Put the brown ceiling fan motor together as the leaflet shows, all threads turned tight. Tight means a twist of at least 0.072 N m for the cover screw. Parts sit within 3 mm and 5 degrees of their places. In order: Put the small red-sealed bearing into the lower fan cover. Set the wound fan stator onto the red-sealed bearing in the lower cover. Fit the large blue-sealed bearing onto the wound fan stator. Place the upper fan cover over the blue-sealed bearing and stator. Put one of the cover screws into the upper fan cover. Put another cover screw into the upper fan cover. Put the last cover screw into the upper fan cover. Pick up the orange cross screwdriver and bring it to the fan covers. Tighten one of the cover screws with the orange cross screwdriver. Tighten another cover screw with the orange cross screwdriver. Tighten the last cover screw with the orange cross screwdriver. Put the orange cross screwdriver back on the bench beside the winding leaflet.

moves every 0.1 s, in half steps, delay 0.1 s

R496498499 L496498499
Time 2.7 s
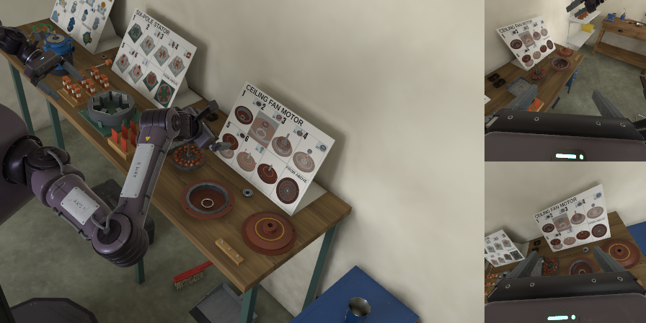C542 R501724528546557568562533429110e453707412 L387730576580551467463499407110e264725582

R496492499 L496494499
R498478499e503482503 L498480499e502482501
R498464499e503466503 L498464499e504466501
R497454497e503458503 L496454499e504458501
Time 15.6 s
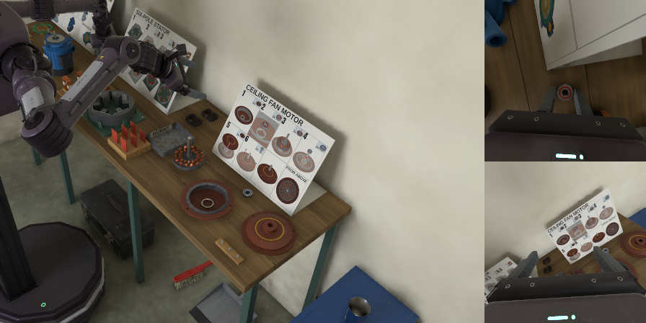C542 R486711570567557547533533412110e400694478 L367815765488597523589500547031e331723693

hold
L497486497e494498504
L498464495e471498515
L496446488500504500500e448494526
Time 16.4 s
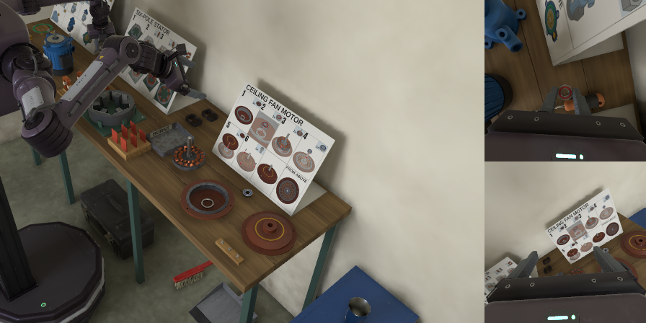C542 R485711570567557547533533412110e400695478 L367800759490596525593500537031e315722701

L503458437500536500500e450474514
L502460435498536499500e454454516
L500462432497534501500e462454512
L498462432497534501500e470458508
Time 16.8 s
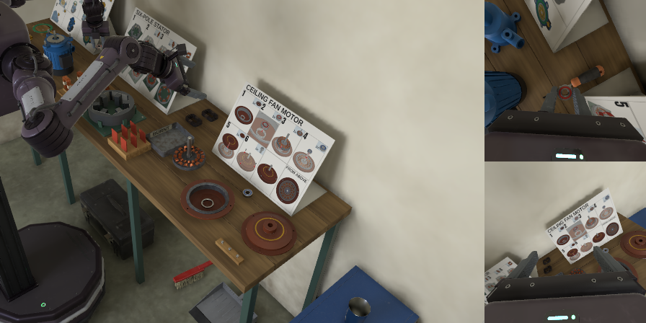C542 R486711570567557547533533412110e400694478 L367791745497596527599500511031e301717704

L500460434497534501500e475462506
L502460435498536499500e475462504
L502460435498536499500e478460503
L500458434498534499500e483464500
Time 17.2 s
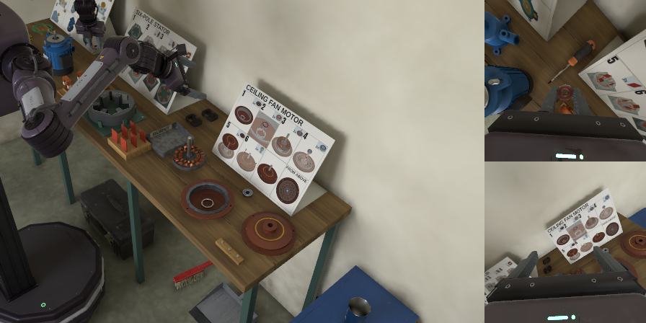C542 R486711570567557547533533412110e401695478 L368782731504596526599500484031e294708706

L500460434499534502500e487470502
L501460437500534500500e490470499
L500462439498534499500e488470498
L500466445498530499500e492468497
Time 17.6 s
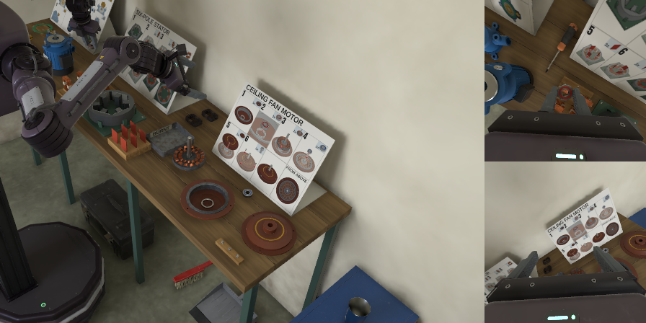C542 R486711570567557547533533412110e401694478 L368773716511596524591500459031e289701706

L499474460500522500500e499470497
L498482474500514500500e501478498
L498492487
hold
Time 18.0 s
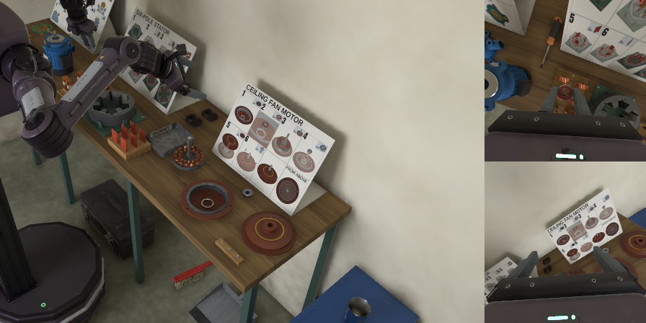C542 R486711570567557547533533412110e401695478 L368768708514596522584500446031e287694705

hold
L497498501500500500500
hold
B500497500
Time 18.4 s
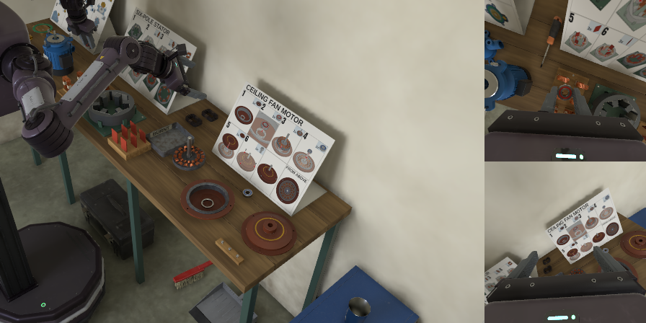C542 R486711570567557547533533412110e401695478 L368768708514597522584500446031e287694705

B500492500
B500487500
B500482500
B500478500
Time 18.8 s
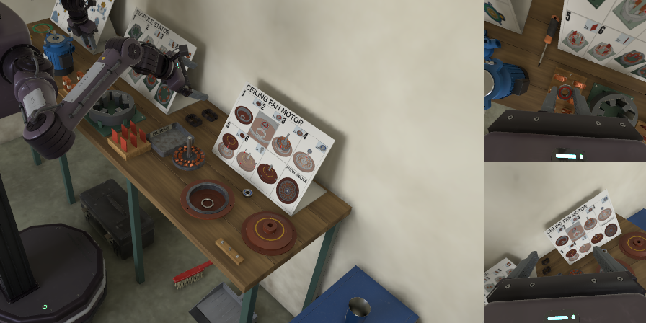C542 R488711567567557547533533412110e403695476 L371769706514597522584500446031e289694703

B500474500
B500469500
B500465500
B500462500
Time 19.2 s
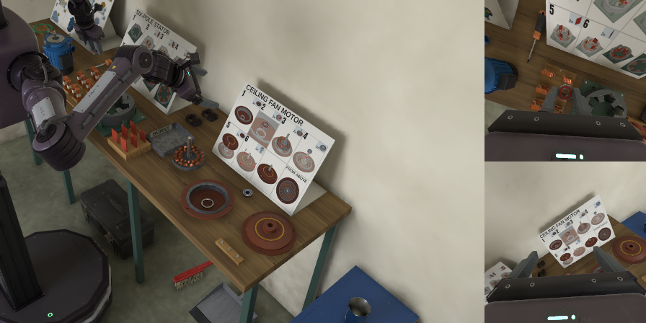C542 R496711558567557547533533412110e410695467 L379768696514597522584500446031e297694694

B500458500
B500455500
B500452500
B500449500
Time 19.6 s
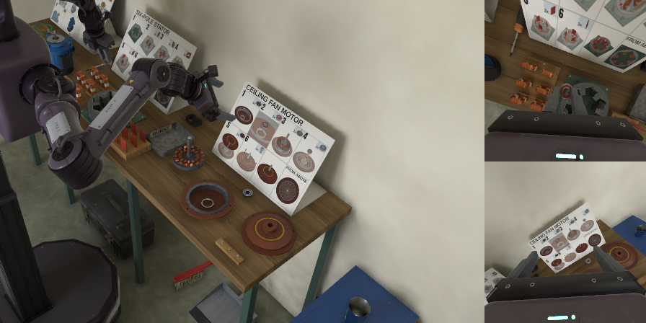C542 R509711543567557547533533412110e423695453 L392768682514597522584500446019e309694680

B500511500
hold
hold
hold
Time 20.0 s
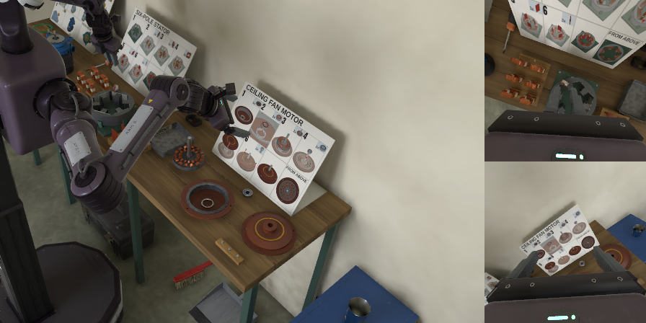C542 R515714537566558548533535412110e427695450 L396766677513596524584502446019e309694676

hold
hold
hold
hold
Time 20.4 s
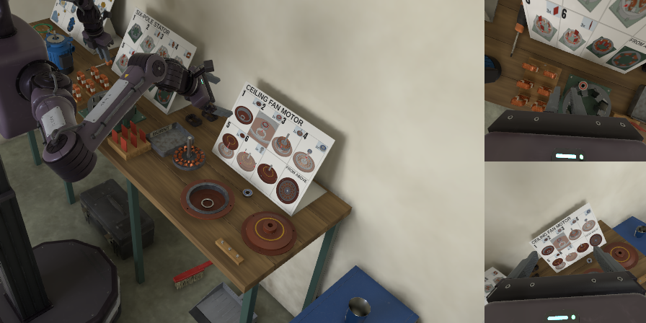C542 R508711546567557546533533411110e423695453 L391769684514597522584500446019e311694680

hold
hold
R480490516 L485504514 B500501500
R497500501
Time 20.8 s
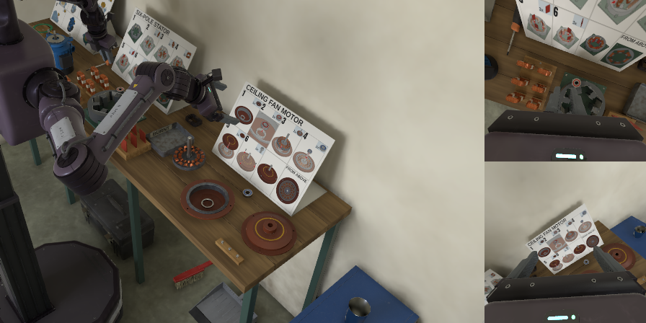C542 R509711543567557547534533412110e425695451 L392768682514597522584500446019e311694678

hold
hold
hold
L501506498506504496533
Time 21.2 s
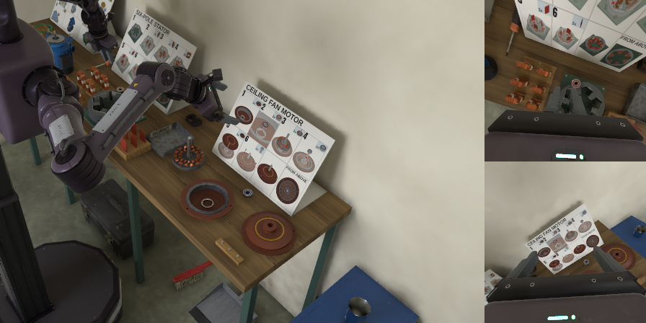C542 R511712542567557547533533412110e424695451 L394768681514597522584500446019e312694679

L504518499509510493500e494500500
L511528498512514489500
L522530493515516486500
L524534487516518484500
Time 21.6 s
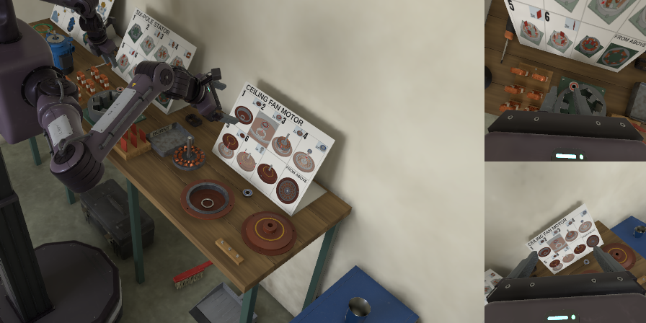C542 R510711543567557547533533412110e424695451 L396773681522593528579500439039e311695678

L524534487519520483500
L521534488519518483500
L518530491516516484500
L515522495513514488500
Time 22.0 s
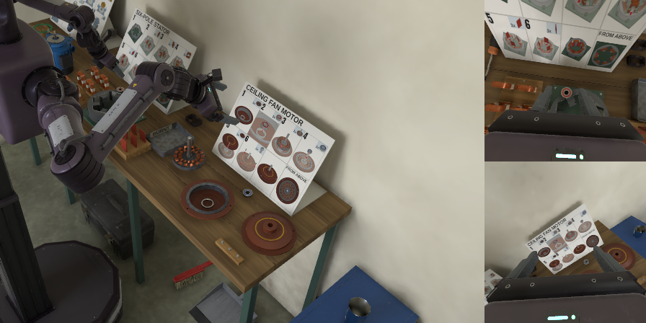C542 R510711542567557547533533412110e424695451 L402781678537586536570500429052e309700678

L508516494509510493500
L503508497504504495500
R498498499
hold
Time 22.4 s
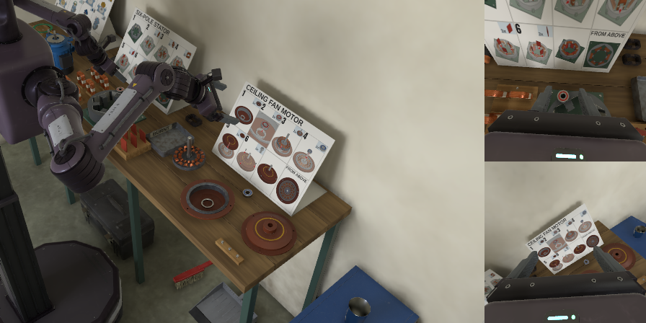C542 R510711543567557547533533412110e424695451 L404784677543582538566500425052e307702678

hold
L498498499
hold
L499500502
L501500503
L499500502
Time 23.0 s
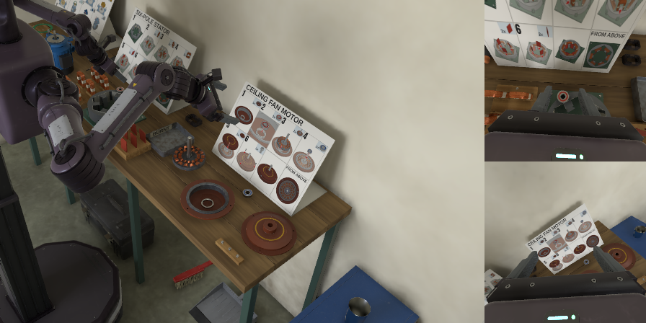C542 R510711543567557547533533412110e424695451 L404784677543582538566500425052e306702678

hold
hold
L496518501
L494538500
L494548500
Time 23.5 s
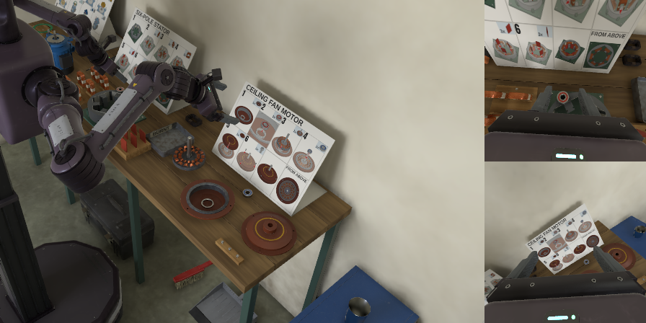C542 R510711543567557547533533412110e424695451 L404785678543582538566500425052e307703678

L495546502
L496540501
L496532499e510506501
L496518499
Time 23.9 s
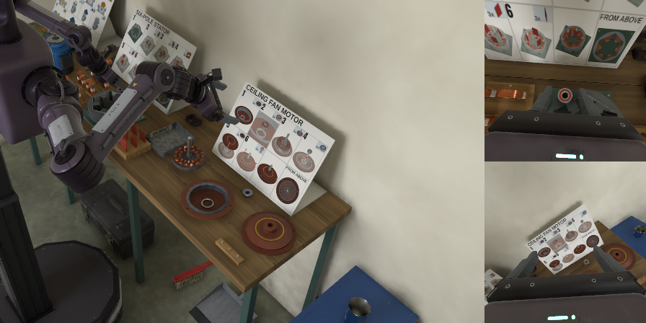C542 R510711543567557547533533412110e424695451 L404796678543582538566500425052e308707678

hold
hold
hold
L498498499500500500467
hold
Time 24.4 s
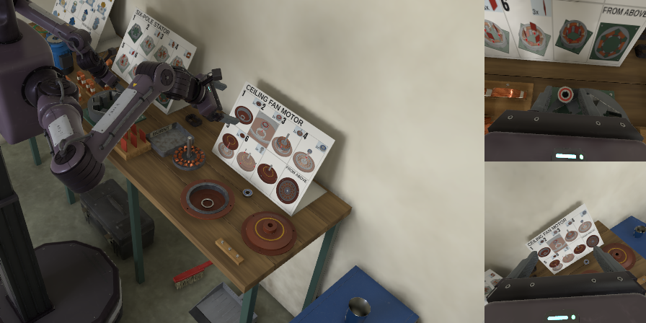C542 R510711543567557547533533412110e424695451 L403798678543582538566500425052e308707678

hold
hold
hold
hold
hold
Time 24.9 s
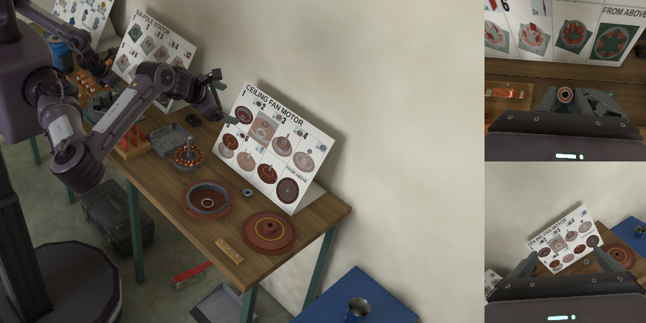C542 R510711543567557547533533412110e424695451 L403798678543582538566500425031e308707678

hold
L498486499
L498464499
L496438494
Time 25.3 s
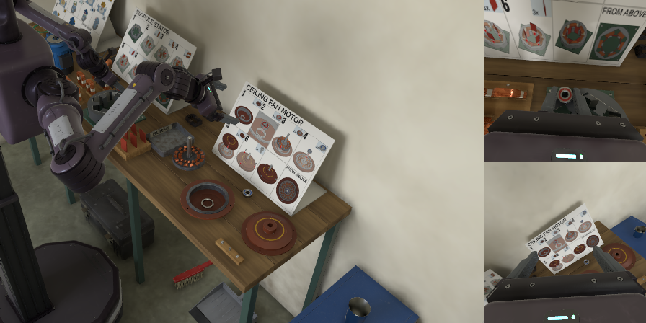C542 R510711543567557547533533412110e424695451 L403797678543582538566500425031e308707678

L491416482
L488406475
L487404472
L488416475e506464500
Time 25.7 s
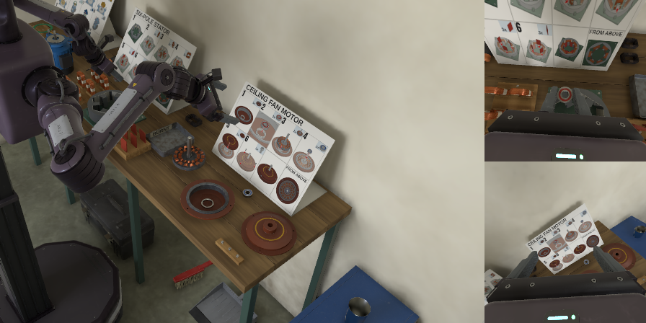C542 R510711543567557547533533412110e424695451 L402780675544581538566500425031e305702678

L490438481
L493462489
L498484495
hold
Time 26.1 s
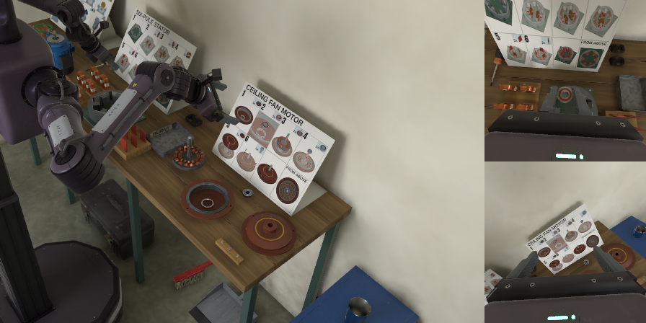C542 R510711542567557547533533412110e424695451 L400766670543582538566500425031e305696678

hold
hold
B500499500
B500495500
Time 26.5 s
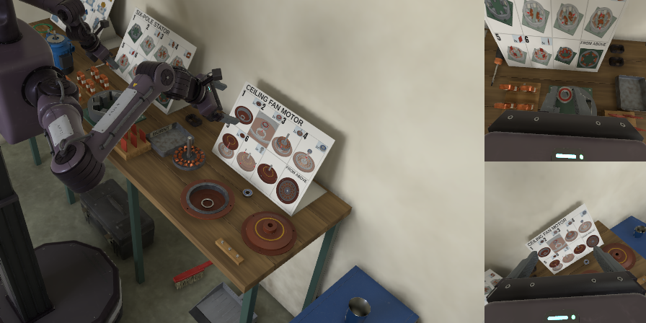C542 R510711543567557547533533412110e424695451 L401766670543582538566500425031e306696678

B500489500
L499498497 B500483500
B500478500
B500473500
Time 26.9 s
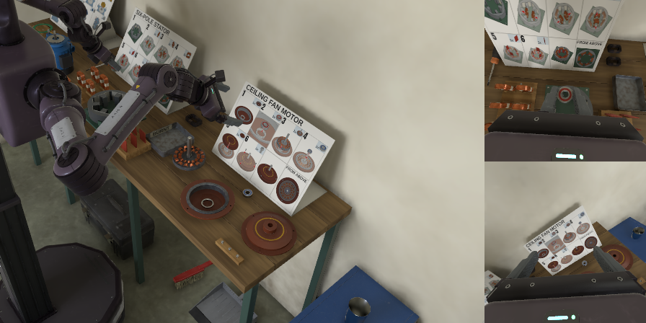C542 R513711539567557547533533412110e427695448 L404766667543582538566500425031e308696674

B500468500
B501464501
B501460501
B500455501
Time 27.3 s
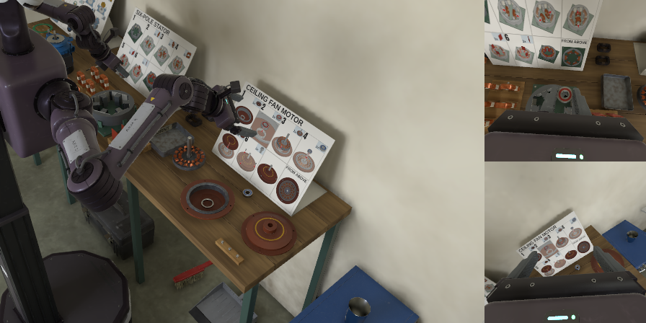C542 R523711528567557547533533412110e437695438 L414766655543582538566500425031e317696664

B500451500
B500448500
B500445501
B500443501
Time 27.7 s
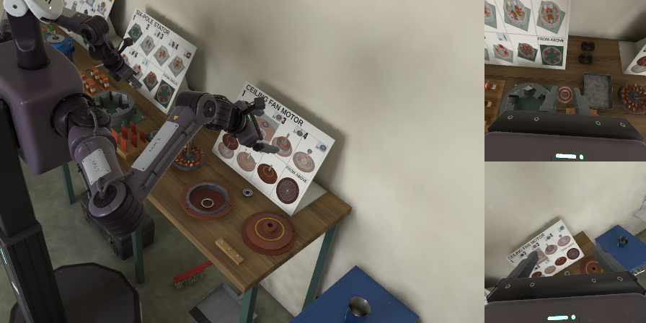C542 R538711511567557547533533412110e451695422 L428766639543582538566500425031e332696648

B501441501
B501439501
B500438501
B500438501
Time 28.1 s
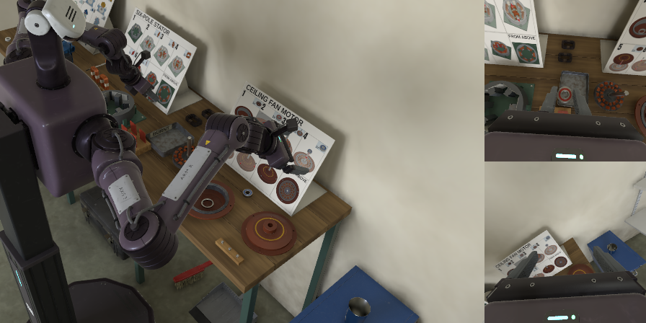C542 R557711492567557547534533412110e469695403 L446766619543582538566500425031e349696628

B501437501
B501437501
B500438501
B500440501
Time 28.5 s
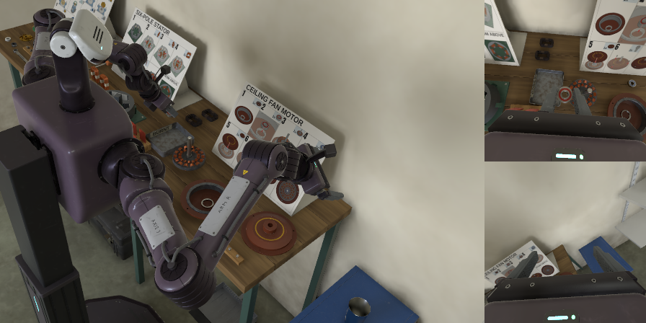C542 R576711472567557548534533412110e489695382 L465766598543582539567500425031e368696608

B500442500
B500444500
B500447501
B501450501
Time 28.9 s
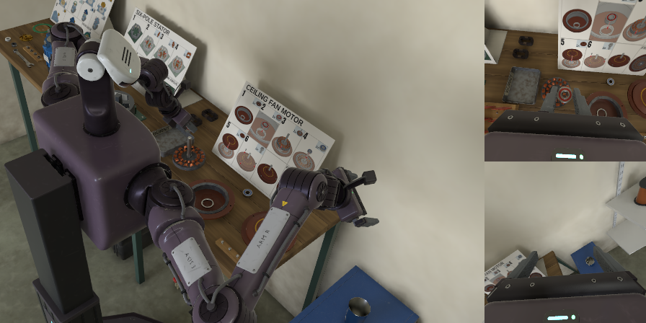C542 R593711453567557548534533412110e506695363 L482766579543582539567500425031e385696588

B501453501
B500457501
B500461501
B500466500
